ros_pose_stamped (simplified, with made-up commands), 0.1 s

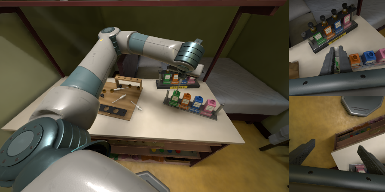R 439 -284 258, 0 0 -100, 0 100 0, 128. L 638 131 252, 72 12 -69, 14 -99 -3, 13. Base. Head 34 44. Camera 123 45 554, 59 40 -70, 56 -83 0
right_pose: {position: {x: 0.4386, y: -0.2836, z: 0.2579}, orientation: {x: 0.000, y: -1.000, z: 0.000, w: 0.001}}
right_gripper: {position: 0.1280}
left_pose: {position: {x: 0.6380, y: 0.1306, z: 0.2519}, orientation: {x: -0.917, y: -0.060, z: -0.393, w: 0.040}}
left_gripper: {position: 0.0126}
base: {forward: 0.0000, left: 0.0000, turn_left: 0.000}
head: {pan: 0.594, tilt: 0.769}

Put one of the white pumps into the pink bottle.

right_pose: {position: {x: 0.4385, y: -0.2837, z: 0.2578}, orientation: {x: 0.000, y: -1.000, z: 0.000, w: 0.000}}
left_pose: {position: {x: 0.6591, y: 0.0411, z: 0.2561}, orientation: {x: -0.868, y: -0.064, z: -0.491, w: 0.045}}
left_gripper: {position: 0.0000}
base: {forward: -0.0001, left: 0.0000, turn_left: 0.000}
